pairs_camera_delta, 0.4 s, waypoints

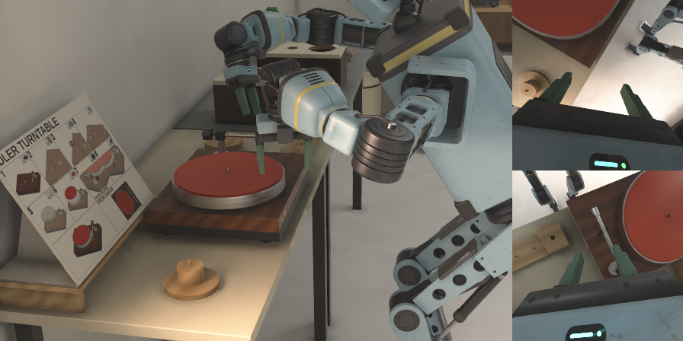R -13 -163 2096, 27 96 -3, -46 10 -88, 54. L 63 -10 1704, 5 88 48, 99 -8 6, 90. Base. Camera 856, -5 -92 -39

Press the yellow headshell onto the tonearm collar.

R: position x=+5 y=-3 z=+9 rotation rx=+3.7 ry=+1.6 rz=+2.0 grip=-3 | L: position x=+0 y=+0 z=+0 | base forward=+0 left=+0 turn_left=+0.0
